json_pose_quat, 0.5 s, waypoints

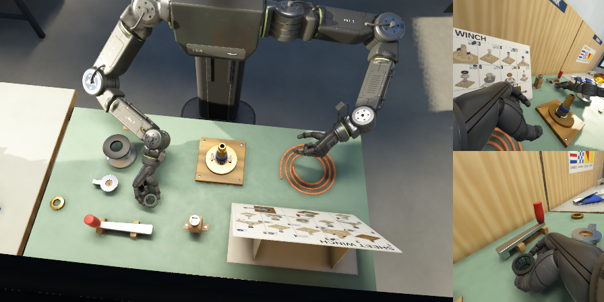R 590 -170 817, 70 42 -57, 51 -86 0, 24, tips 13 14 104, 12 63 105, 6 37 56, -8 35 50, -18 34 45. L 398 292 950, -21 -80 -57, -97 26 -1, 25, tips 13 -13 105, 13 -65 106, 6 -37 62, -8 -34 55, -18 -33 50. Camera 840 64 1819, -41 0 -91, -9 100 4
{"right": {"position": [0.590, -0.170, 0.817], "rotation": [0.123, -0.856, -0.234, -0.445], "gripper": 0.024, "thumb": [0.013, 0.014, 0.104], "index": [0.012, 0.063, 0.105], "middle": [0.006, 0.037, 0.056], "ring": [-0.008, 0.035, 0.050], "little": [-0.018, 0.034, 0.045]}, "left": {"position": [0.398, 0.292, 0.950], "rotation": [0.367, 0.539, -0.703, 0.285], "gripper": 0.025, "thumb": [0.013, -0.013, 0.105], "index": [0.013, -0.065, 0.106], "middle": [0.006, -0.037, 0.062], "ring": [-0.008, -0.034, 0.055], "little": [-0.018, -0.033, 0.050]}}

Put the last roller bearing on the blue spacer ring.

{"right": {"position": [0.546, -0.115, 0.913], "rotation": [0.194, -0.805, -0.371, -0.420], "gripper": 0.009, "thumb": [0.013, 0.021, 0.103], "index": [0.014, 0.055, 0.104], "middle": [0.006, 0.038, 0.056], "ring": [-0.009, 0.036, 0.049]}, "left": {"position": [0.397, 0.292, 0.950], "gripper": 0.026, "index": [0.013, -0.066, 0.106], "middle": [0.006, -0.037, 0.061], "ring": [-0.008, -0.033, 0.055]}}
